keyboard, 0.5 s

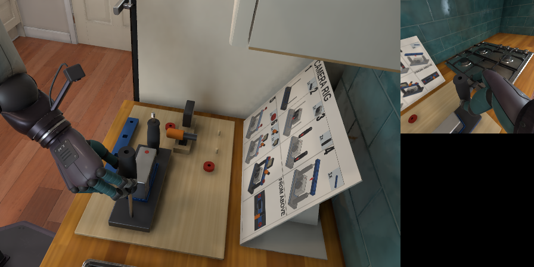R -90 479 384, 63 73 27, 39 0 -92, 23, tips 15 27 124, 23 65 125, 6 65 125, -10 42 56, -22 42 51. Camera 643, 7 68 73, 99 -10 0

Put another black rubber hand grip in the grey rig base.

> f68 x15
